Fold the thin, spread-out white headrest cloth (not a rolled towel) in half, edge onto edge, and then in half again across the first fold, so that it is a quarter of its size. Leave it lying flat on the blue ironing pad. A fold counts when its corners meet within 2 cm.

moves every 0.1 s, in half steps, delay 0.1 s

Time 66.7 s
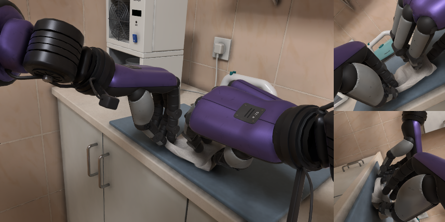C522 R532579385505571570422459547023t526557718i537607720m507607719r478607713l452610691e645495247 L506581406526593527434537435000t526431717i537407721m507412718r478412712l452409691e341513355

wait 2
R506476494497502503500t500498500i500503500m500502500r500503500l500503500e496492510
R510454490492504506500t500490500i500511500m500511500r500511500l500511500e499480496
R514444491485504507500t500490500e494462497
R516448498480504509500m500507500e490452507
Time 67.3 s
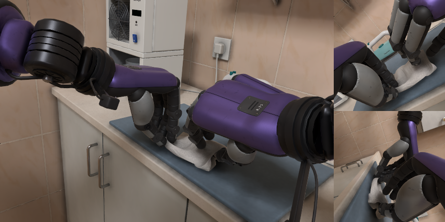C522 R533575384504573568423459549030t526554718i537610719m507610719r478611713l452615691e646494244 L506581406526593526434537435000t526431717i537407721m507412718r478412712l452409691e341514356

R521454507478506509500e486442517
R528462514478508509500e482430524
R531464516478508509500e474422533
R531472519479508507500e468414539
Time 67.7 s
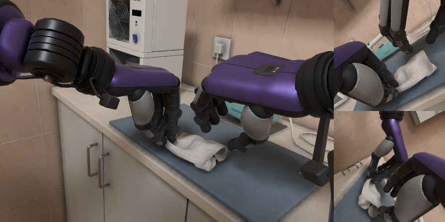C522 R537566385500583556428462558044t526547718i537617719m507617719r478618713l452621691e645484241 L506581406526593526434537435000t526431717i537407721m507412718r478412712l452409691e341513355

R530478521479506507500e454392547
R527484518480506506500e439372552
R520490511484504502500e427370558
R517492508489504500500
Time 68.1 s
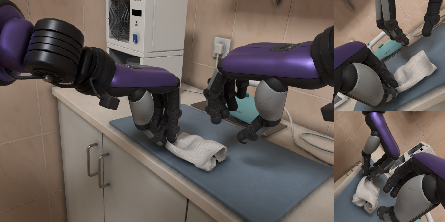C522 R542563388495591542433466566044t526547718i537617719m507617719r478618713l452621691e637463244 L506581406526593526434537435000t526431717i537407721m507412718r478412712l452409691e341513355

R520488517493508499500e448436553 L500496497501500499500
R522490524493510499500e512542537
R521496512489506500500e550608523
R528494505487502504500e547612520
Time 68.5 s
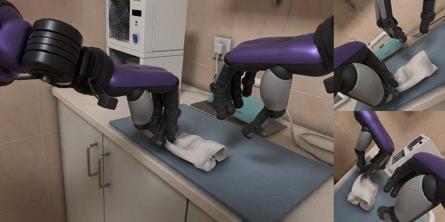C522 R545561392495594535436470570044t526547718i537617719m507617719r478618713l452621691e631452248 L505581406527592527434538435000t526431717i537407721m507412718r478412712l452409691e341514355

R530488509486500509500e524576529
R527490515486502509500e506546542
R523498517487502507500e498528545
R516500510492502506500
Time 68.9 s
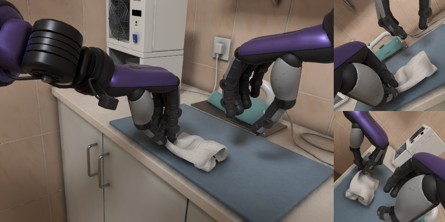C522 R551560394492597522437478574044t526547718i537617719m507617719r478618713l452621691e638468250 L506581406527592527434538435000t526431717i537407721m507412718r478412712l452409691e341514355

hold
hold
hold
hold
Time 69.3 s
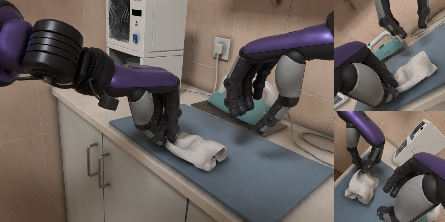C522 R553560395489598518438479576044t526547718i537617719m507617719r478618713l452621691e638470251 L506581406527593527434538435000t526431717i537407721m507412718r478412712l452409691e341514355

hold
hold
R500498497
hold
hold
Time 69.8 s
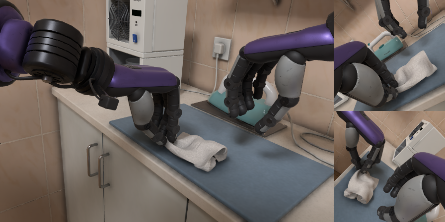C522 R553560396490598519438479576044t526547718i537617719m507617719r478618713l452621691e638470251 L506581406527593527434538435000t526431717i537407721m507412718r478412712l452409691e341514355

hold
R500498494501500501500t500501500m500499500r500499500l500499500
R498502487506500508500t500503500r500496500l500496500
R495508479509500517500t501509498i500496499m500498499
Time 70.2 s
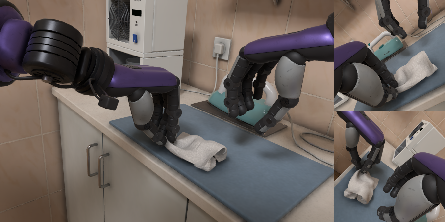C522 R553561396489597520438478575043t526547718i537617719m507617719r478617713l452621691e638470251 L506581406527593527434538435000t526431717i537407721m507412718r478412712l452409691e341514355

R492518470512500525500t500502500i500500501m500499500
R488524469513502532500t500507498i500497499m500498499
R488528472512502531500t499498501i500499501m500498501
R490526479509502525500t500502499i500497499m500499500
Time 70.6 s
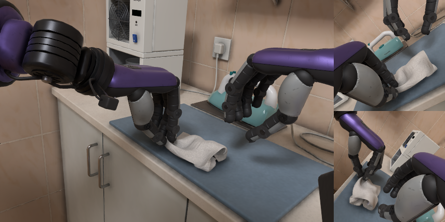C522 R549565391471592528445460573034t527554716i537614719m507615718r478614713l452617691e645487241 L506581406527593527434538435000t526431717i537407721m507412718r478412712l452409691e341514355

R488524480507502521500t500496501i500501500e506552503
R487522485506502520500i500499500m500499500e502540513
R487520493504502515500e499530524 L500500497
R487520499503502511500e496520533
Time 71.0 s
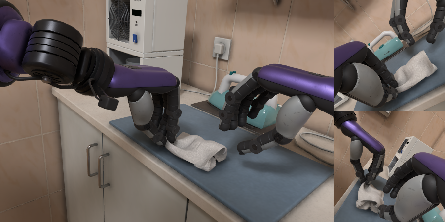C522 R546570389458584534452448571036t527551717i537614719m507614719r478614713l452617691e648500235 L506581406527593527434538435000t526431717i537407721m507412718r478412712l452409691e341514355

R483522497502502510500
R483522500502502507500
R482526505
R480522509
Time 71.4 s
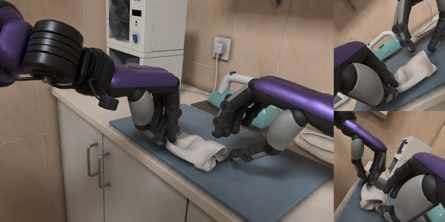C522 R542575390454581536456444570036t527551717i537613719m507613719r478614713l452617691e648505237 L506581406527593527434538435000t526431717i537407721m507412718r478412712l452409691e341514355

R486514506
hold
hold
R500494494
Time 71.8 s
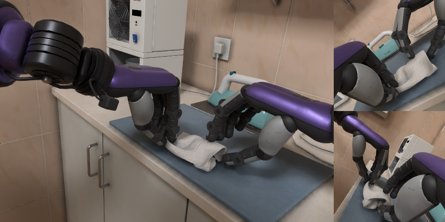C522 R540578391454581535456444570036t527551717i537613719m507613719r478614713l452617691e648506241 L506581406527593527434538435000t526431717i537407721m507412718r478412712l452409691e341514355

hold
Rt500504500i500496500m500495500r500495500l500495500
hold
R500496497t500504500i500495500m500495500r500495500l500495500
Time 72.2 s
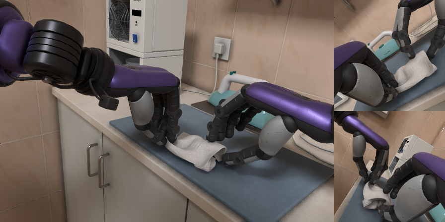C522 R540578391454581536456444570032t527553717i537611719m507610719r478611713l452615691e648506240 L506581406527593527434538435000t526431717i537407721m507412718r478412712l452409691e341514355

Rt500503500i500495500m500495500r500495500l500495500
Rt499503500i500495500m500495500r500495500l500495500
R500496497t499503500i500495500m500495500r500495500l500495500
Rt500504500i500495500m500495500r500495500l500495500
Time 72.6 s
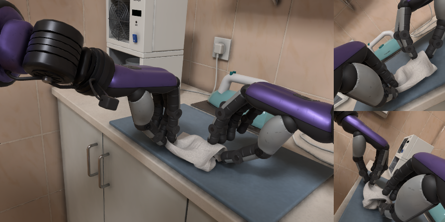C522 R540578391454581536456444570021t526557717i537605719m507604719r478605713l452608691e648506240 L506581406527593527434538435000t526431717i537407721m507412718r478412712l452409691e341514355

Rt500504500i500495500m500495500r500495500l500495500
Rt500504500i500495500m500495500r500495500l500495500
Rt500504500i500495500m500495500r500495500l500495500
Rt500504500i500494500m500495500r500495500l500495500
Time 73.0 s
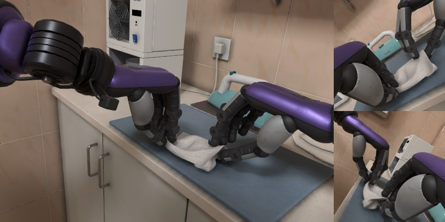C522 R540578391454581536456444570011t526561717i537599720m507598719r478598713l452602691e648506241 L506581406527593527434538435000t526431717i537407721m507412718r478412712l452409691e341514355

Rt500504500i500494500m500495500r500495500l500495500
Rt500504500i500494500m500495500r500495500l500495500
Rt500505500i500493500m500495500r500495500l500495500
Rt500505500m500495500r500495500l500496500
